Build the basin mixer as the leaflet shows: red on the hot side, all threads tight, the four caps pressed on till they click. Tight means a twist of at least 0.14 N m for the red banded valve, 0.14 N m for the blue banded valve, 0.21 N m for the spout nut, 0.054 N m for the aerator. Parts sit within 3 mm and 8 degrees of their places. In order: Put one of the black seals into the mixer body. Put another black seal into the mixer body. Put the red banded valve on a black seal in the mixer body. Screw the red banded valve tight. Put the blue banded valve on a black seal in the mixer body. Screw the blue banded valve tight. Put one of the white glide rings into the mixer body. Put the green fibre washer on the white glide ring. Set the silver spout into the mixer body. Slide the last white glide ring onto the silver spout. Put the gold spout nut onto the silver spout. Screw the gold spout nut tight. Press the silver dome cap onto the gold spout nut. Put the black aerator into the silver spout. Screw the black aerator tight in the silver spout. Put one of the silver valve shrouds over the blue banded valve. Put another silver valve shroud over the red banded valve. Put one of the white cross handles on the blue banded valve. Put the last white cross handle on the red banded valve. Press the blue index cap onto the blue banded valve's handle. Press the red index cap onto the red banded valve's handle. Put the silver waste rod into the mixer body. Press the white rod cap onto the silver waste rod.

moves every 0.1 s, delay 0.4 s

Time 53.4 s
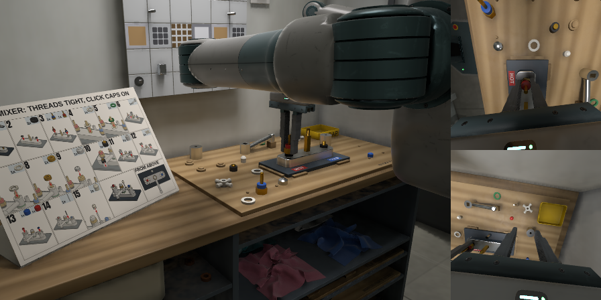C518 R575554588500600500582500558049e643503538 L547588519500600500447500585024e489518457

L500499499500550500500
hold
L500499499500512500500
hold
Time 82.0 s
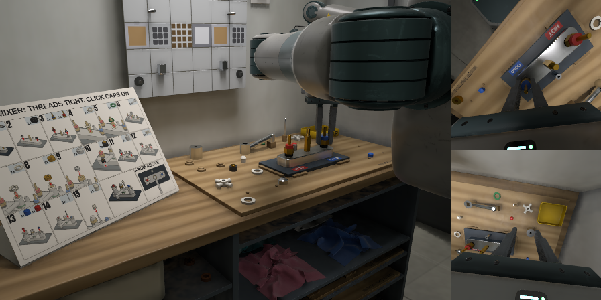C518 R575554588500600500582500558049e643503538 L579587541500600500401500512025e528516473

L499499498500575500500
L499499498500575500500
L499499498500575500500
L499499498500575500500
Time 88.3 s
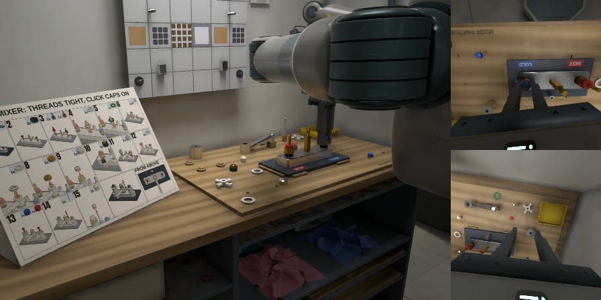C518 R575554588500600500582500558049e643503538 L579587541500600500421500438024e527517472

L499499498500570500500
L499499498500570500500
L499499498500569500500
L499499498500569500500
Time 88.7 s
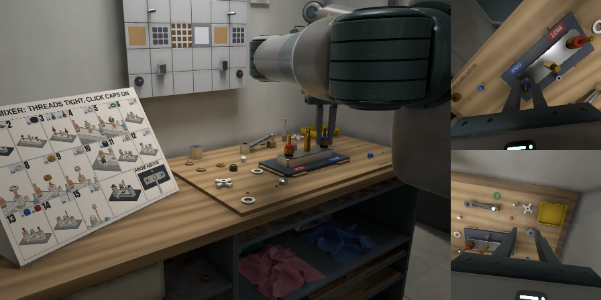C518 R575554588500600500582500558049e643503538 L579587541500600500400500507024e527516473

L499499498500569499500
L499499498500569499500
L499499498500566500500
L499499498500548500500
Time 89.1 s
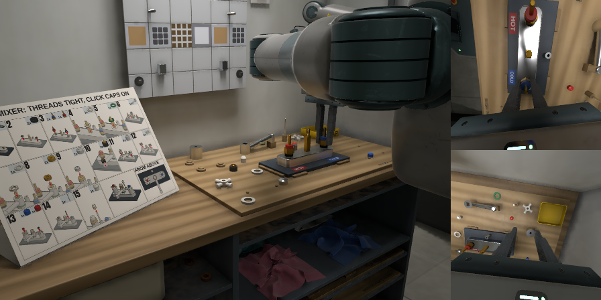C518 R576554588500600500582500558049e643503538 L579588541500600500441500580024e528516473

L499499498500528500500
hold
hold
hold
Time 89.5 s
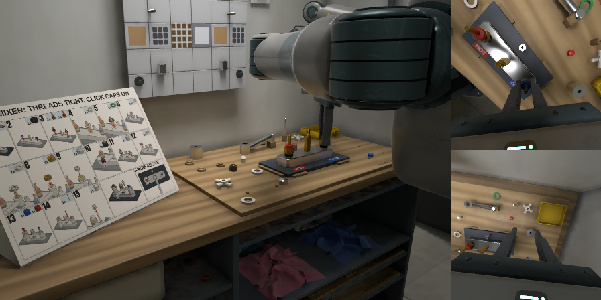C518 R576554588500600500582500558049e643503538 L579588541500600500511500599024e527515473

hold
L499499498500509500500
L499499498500519500500
L499499498500527500500
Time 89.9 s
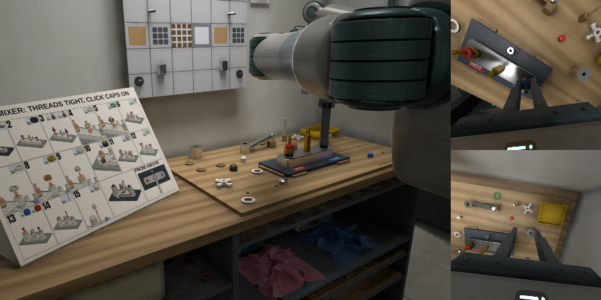C518 R576554588500600500582500558049e643503538 L579588541500600500527500596024e527515473

L499499498500530500500
L499499498500531500500
L499499498500531500500
L499499498500532500500
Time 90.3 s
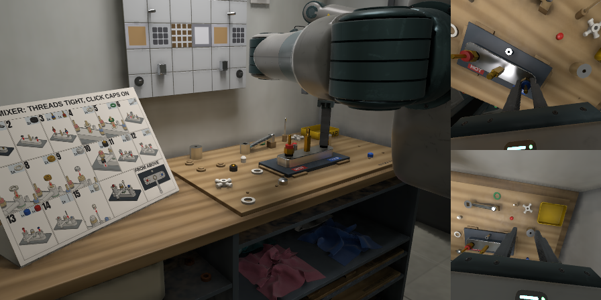C518 R575554588500600500582500558049e643503538 L579588541500600500535500594024e527515472

L499499499500531500500
L499499499500526500500
L499499498500519500500
L499499498500515500500
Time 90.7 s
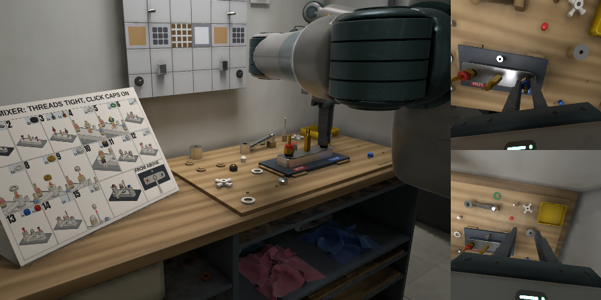C518 R575554588500600500582500558049e643503538 L579588541500600500567500574024e527515472

L500499498500498500500
L500499498
hold
hold
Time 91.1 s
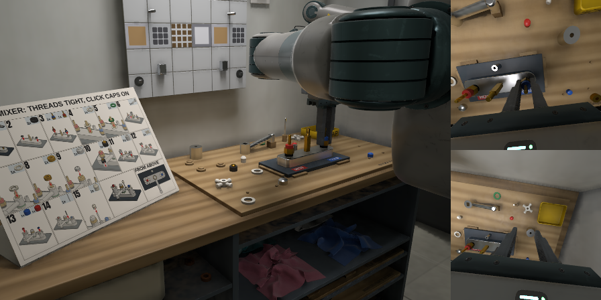C518 R575554588500600500582500558049e643503538 L578588541500600500584500555024e527515472

hold
L500499498500499500517
hold
hold
